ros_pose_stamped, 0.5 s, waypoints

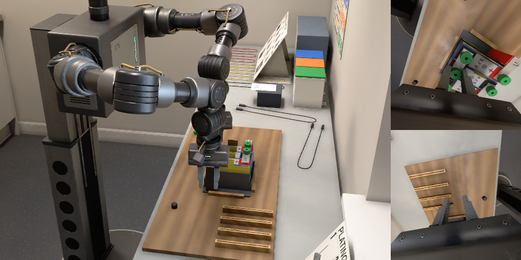R 497 -294 188, 0 0 -100, -99 -16 0, 31. L 442 -5 143, 1 0 -100, 92 39 0, 24. Base. Camera 798 -1446 1009, -25 84 -48, 96 28 -1
right_pose: {position: {x: 0.4968, y: -0.2943, z: 0.1878}, orientation: {x: 0.761, y: -0.648, z: 0.002, w: 0.001}}
right_gripper: {position: 0.0313}
left_pose: {position: {x: 0.4420, y: -0.0049, z: 0.1430}, orientation: {x: 0.554, y: 0.833, z: 0.001, w: 0.003}}
left_gripper: {position: 0.0236}
base: {forward: 0.0000, left: 0.0000, turn_left: 0.000}

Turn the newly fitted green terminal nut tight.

right_pose: {position: {x: 0.4972, y: -0.2941, z: 0.1878}, orientation: {x: 0.761, y: -0.648, z: 0.002, w: 0.001}}
left_pose: {position: {x: 0.4456, y: -0.0055, z: 0.1417}, orientation: {x: 0.931, y: 0.366, z: -0.001, w: 0.003}}
left_gripper: {position: 0.0122}
